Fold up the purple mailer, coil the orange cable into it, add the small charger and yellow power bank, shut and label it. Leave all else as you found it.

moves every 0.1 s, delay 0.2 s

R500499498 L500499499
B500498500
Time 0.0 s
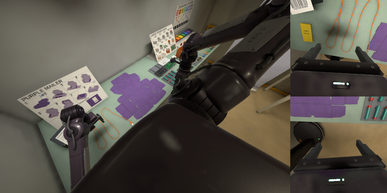C555 R561629368500600500559500580110e585511314 L426647291500600500559500581110e454619209 E447555

B500494499
B500487498
B500480496
B499474495
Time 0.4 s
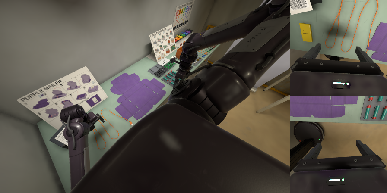C555 R562629368500600500559500580110e586511315 L426647291500600500559500581110e454619209 E447555

L502500500 B499469494
B499463494
B500458493
R500499499 B499455492
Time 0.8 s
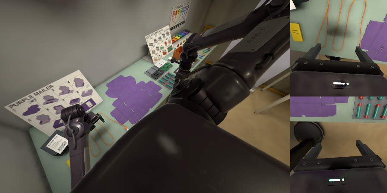C555 R562629368500600500559500580110e584511313 L427647291500600500559500581110e453619207 E447555

B499452491
B499449491
B499447491
B499445491
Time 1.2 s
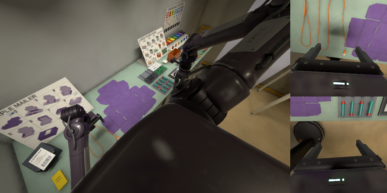C555 R562629368500600500559500580110e584511313 L426647291500600500559500581110e453619207 E447555

B499445491
B499446490
B499447490
B499448491
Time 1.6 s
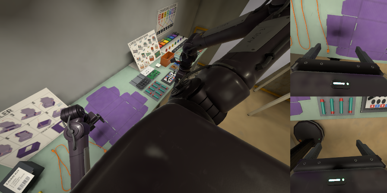C555 R561629368500600500559500580110e583511312 L426647291500600500559500581110e452619206 E447555

L500499498 B499451492
B499455492
B499459493
B500464494
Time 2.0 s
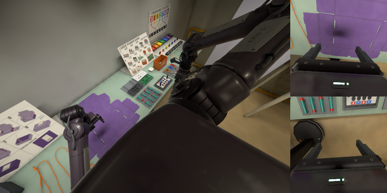C555 R561629368500600500559500580110e583511312 L426647290500600500559500581110e452619206 E447555

B500469495
B499475495
B499481496
B500487498
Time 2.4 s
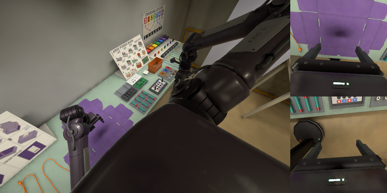C555 R561629368500600500559500580110e584511313 L426647290500600500559500581110e453619207 E447555

B500493499
hold
hold
hold
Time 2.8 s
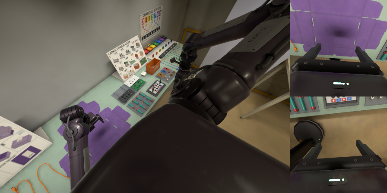C555 R561629368500600500559500580110e585511314 L426647290500600500559500581110e453619208 E447555

hold
hold
E503500
E519501
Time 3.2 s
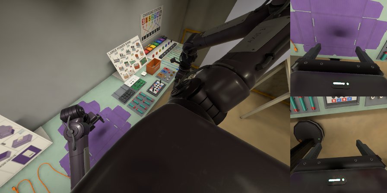C555 R562629368500600500559500580110e586511315 L426647291500600500559500581110e454619209 E447555

E547503
E580505
E610507
E630508
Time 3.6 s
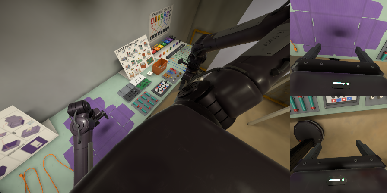C556 R577629361500600500568500573110e594511305 L434647299500600500568500573110e452619214 E453555

E638508
E632508
E613507
E582505
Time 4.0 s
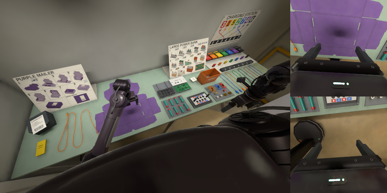C558 R634628303500600500596500526110e620510246 L480646326500600500596500527110e451618244 E485557

E547503
hold
hold
hold
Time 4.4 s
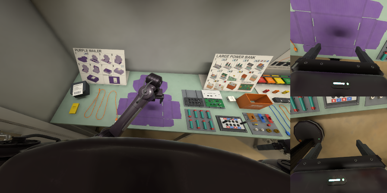C559 R651628254500600500600500492110e618510205 L514646328500600500600500492110e459618261 E505558

hold
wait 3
L499499502502501500500
L501497509506502500500
L504494517510504500500
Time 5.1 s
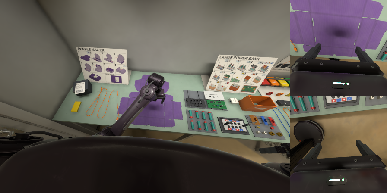C559 R651628252500600500600500491110e618510204 L515646328500600500600500491110e459618261 E506558

L507491524515506500500
L511487531520509500500
L515484534523511500500
L519481536525514499500
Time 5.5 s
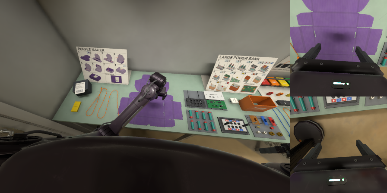C559 R651628252500600500600500491110e618510204 L518643337500598518599503484110e457617265 E506558

L523478535526517499500
L527478531526521498500e479485529
L530480525525524497500
L529485517523526498500e474478530
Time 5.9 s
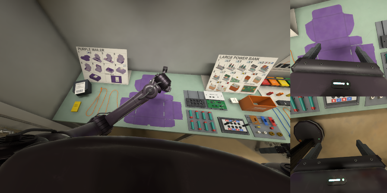C559 R651628252500600500600500491110e618510204 L528634352509585553592513464110e449613276 E506558

L526492508519528499500e472475530
L519502500514530500500e471472528
L513510493509530501500e473470525
L509515488504530503500e479469522
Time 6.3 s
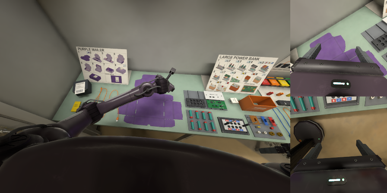C559 R651628252500600500600500491110e618510203 L540630359535565568572527437110e438603289 E506558

L504518485500530504500e485469520
L496521483496528505500e487469519
L485523483493525507500e489470516
L475521483490522508500e489470514
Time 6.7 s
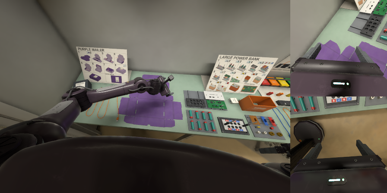C559 R651628251500600500600500491110e618510203 L544637354558564550537534413110e428590299 E506558

L468518485489518508500e490471512
L464515486488514508500e491474509
L463512488487511507500e493477507
R499499499 L464508489488508507500e494479506
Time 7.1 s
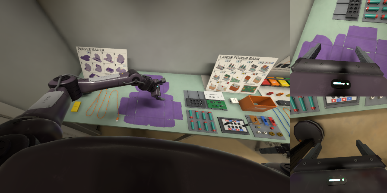C559 R651628251500600500600500491110e618510203 L533646347561576521506523403110e422577304 E506558

L468504491490506506500e496482505
L473501493491504505500e497486503
L479500494493502503500e498490502
L486500495495501502500e500493502
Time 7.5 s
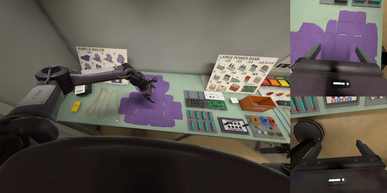C559 R652628251500600500600500491110e618510203 L518649343555583502493506400110e418568307 E506558

L493499498
L497500499
hold
hold
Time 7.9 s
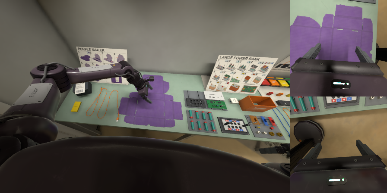C559 R652628251500600500600500491110e618510203 L514650342553585496492500400110e417565307 E506558

hold
hold
L498499499
L498498498
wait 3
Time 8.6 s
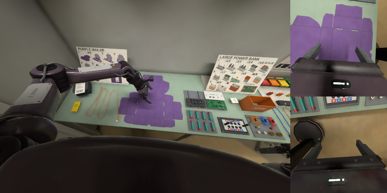C559 R652628251500600500600500491110e618510203 L513650342553585496492500400110e417565307 E506558

hold
R497501500
R493505502500500501500
R488510504500499503500
R484514506500499504500e509515503
R479518508500499505500e511519502
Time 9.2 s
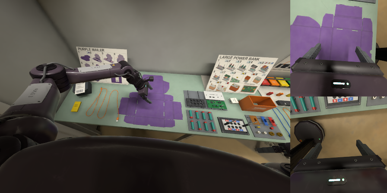C559 R650630252498600500600502491110e619510204 L514649342553585496492500400110e417565307 E506558

R474521511500498506500e513522506
R469524512500497506500e514525509
R464525515500497507500e514527510
R458526518500496508500e514529512
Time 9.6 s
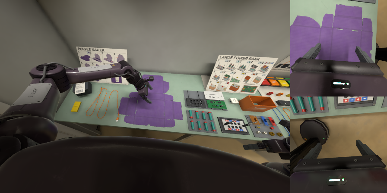C559 R640638257490600499599510493110e623518205 L514649342553585496492500400110e417565307 E506558

R453526520499495508500e515534517
R449525521499493508500e514534519
R445523523500492508500e512534523
R441521523500491508500e509537528
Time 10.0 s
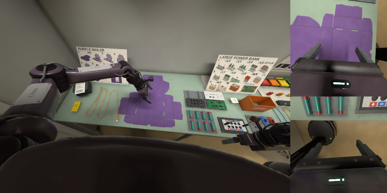C559 R622650265478598497598522500110e629530210 L513649342553585496492500400110e417565307 E506558

R438517523499489507500
R435513521499487507500
R435509520500486506500
R436506518501485504500e497530542
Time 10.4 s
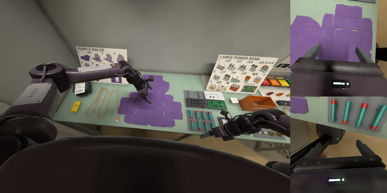C559 R596659275468594492593533515110e633545222 L513649342553585496492500400110e416565307 E506558

R437503516501484503500e493526547
R439499515502483502500e489523549
R441497510502483501500e485520549
R445495508503482500500e481516549
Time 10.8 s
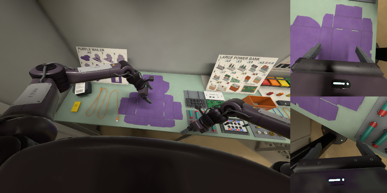C559 R568662283465592485585538536110e632559240 L514649342553585496492500400110e417565306 E506558

R450493506504481499500e478510549
R454492504505482498500e475507547
R459492502506482496500e472504545
R464492500506482496500e470499543
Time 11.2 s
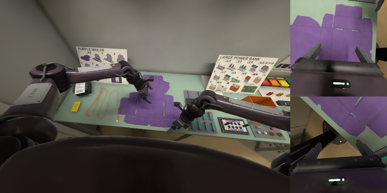C559 R545660286471593480572535560110e624566261 L514649341553585496492500400110e417565306 E506558

R468492500506483496500e469497539
R473493500507484495500e468494536
R477493500507485495500e469493531
R482493500507485495500e470491527
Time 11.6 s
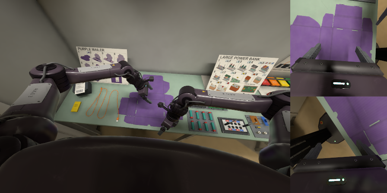C559 R530656287482597483555525580110e612566279 L514649341553585496492500400110e417565306 E506558

R485494499507487495500e471491523
R487494499507488495500e473491520
R489495500506489496500e476491516
R492496501505491496500e479492513
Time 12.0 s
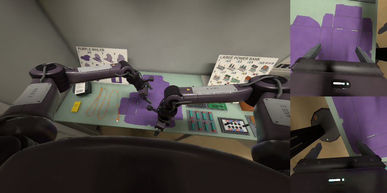C559 R523654287492599490538512592110e599562291 L514649341553585496492500400110e417565306 E506558

R495497500505493497500e483494509
R496497500504494498500e487493507
R497497500503496498500 L500499499
R498498499502498499500
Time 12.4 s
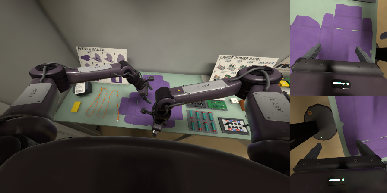C559 R519652288498600498526503597110e589559297 L514649341553585496492500400110e417565306 E506558

hold
R500500499500499500500
hold
hold
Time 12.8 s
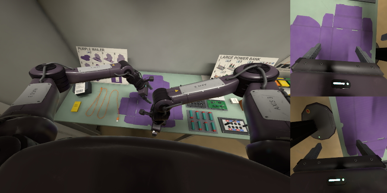C559 R519652288500600500523500597110e586557298 L514649341553585496492500400110e417565306 E506558

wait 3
R500499498
hold
R500499498
hold
hold
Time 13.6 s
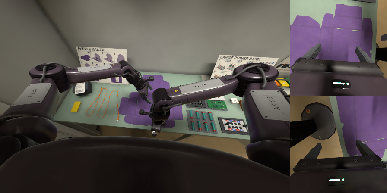C559 R518652288500600500522500598110e586557298 L514649341553585496492500400110e417565306 E506558

R501500499 L500500499
R501505499e500505500 L500505499e503505501
R500513499e500513500 L500513498e503513502
R500517499e500517500 L500517499e503518501
R500514500e500515500 L501513499e503516501
R500507499 L501506499e502509501
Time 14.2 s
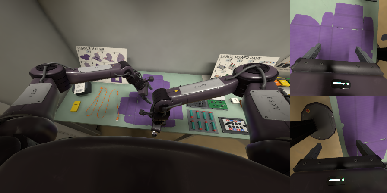C559 R518652288500600500522500598110e586557299 L514650341553585496492500400110e417565306 E506558

hold
hold
hold
hold
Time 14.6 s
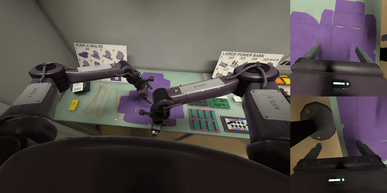C559 R518651288500600500522500598110e586557298 L514649341553585496492500400110e417565306 E506558

R501505500500500500460 L501515499500501500480
R501511500500500500460 L502529499
R501513500500500500460 L502534499
R501512499 L502531499500500501500
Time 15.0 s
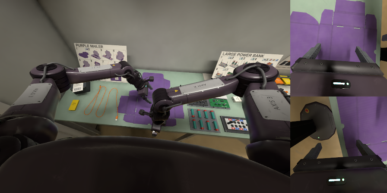C559 R519652288500600500522500598110e586558298 L514652341553585495491500400110e418566306 E506558

R501512499501500500460 L501526499
R501513499501501500460 L500519499
R500512499500501500460 L500512499
R501512499500500500460 L500508498
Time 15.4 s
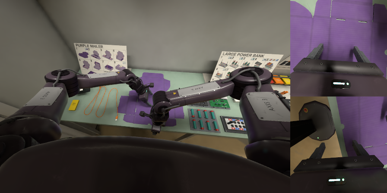C559 R519658288500600500522500598079e586561298 L515665341552585494491499400090e423573306 E506558

R501512499500500500460 L499507498
R501513500500500500462 L499507497
R501513500 L498510496
R501512500 L498512495
